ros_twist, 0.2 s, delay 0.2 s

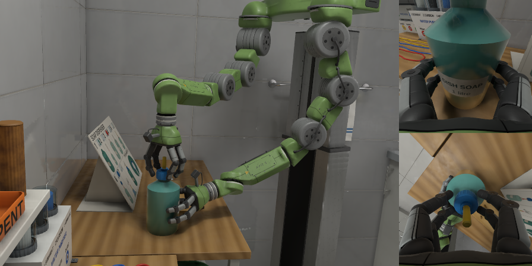R 583 100 965, 0 0 -100, 50 -86 0, 44, tips 19 -30 146, 18 30 147, -18 30 146, -18 -30 146. L 579 99 849, 98 2 -21, 2 -100 0, 92, tips 18 54 147, 18 -53 147, -18 -53 147, -18 54 147. Base. Camera 991 1092 1308, -46 -87 -20, -89 46 5

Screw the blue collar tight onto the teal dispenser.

right_twist: {linear: {x: 0.000, y: 0.000, z: 0.000}, angular: {x: 0.00, y: 0.00, z: 0.00}}
right_gripper: {position: 0.030}
right_thumb: {thumb_x: 0.000, thumb_y: 0.012, thumb_z: 0.000}
right_index: {index_x: 0.000, index_y: -0.014, index_z: 0.000}
right_middle: {middle_x: 0.000, middle_y: -0.008, middle_z: 0.000}
right_ring: {ring_x: 0.000, ring_y: 0.011, ring_z: 0.000}
left_twist: {linear: {x: 0.000, y: 0.000, z: 0.000}, angular: {x: 0.00, y: 0.00, z: 0.00}}
left_gripper: {position: 0.077}
left_thumb: {thumb_x: 0.000, thumb_y: 0.000, thumb_z: 0.000}
left_index: {index_x: 0.000, index_y: 0.000, index_z: 0.000}
left_middle: {middle_x: 0.000, middle_y: 0.000, middle_z: 0.000}
left_ring: {ring_x: 0.000, ring_y: 0.000, ring_z: 0.000}
cmd_vel: {linear: {x: 0.000, y: 0.000}, angular: {z: 0.00}}
